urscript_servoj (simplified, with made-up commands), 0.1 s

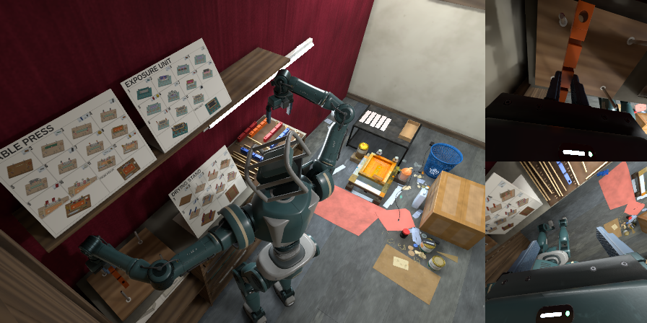R joints 163 35 -130 85 -38 108 -143, 372 -238 498, 0 0 -100, 0 -100 0, 110. L joints 68 100 -68 67 -87 92 -15, 262 714 176, 0 -1 -100, 31 -95 1, 19. Torso joints 428. Base. Camera -495 513 1430, 57 -36 -74, -54 -84 -1
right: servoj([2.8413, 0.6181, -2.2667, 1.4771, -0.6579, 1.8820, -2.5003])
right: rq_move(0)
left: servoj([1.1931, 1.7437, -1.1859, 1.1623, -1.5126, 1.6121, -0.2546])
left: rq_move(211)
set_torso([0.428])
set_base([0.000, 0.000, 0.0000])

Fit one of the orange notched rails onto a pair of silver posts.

left: servoj([1.1923, 1.7393, -1.1852, 1.1456, -1.5139, 1.6120, -0.2668])
left: rq_move(254)
set_base([0.000, 0.000, -0.0001])
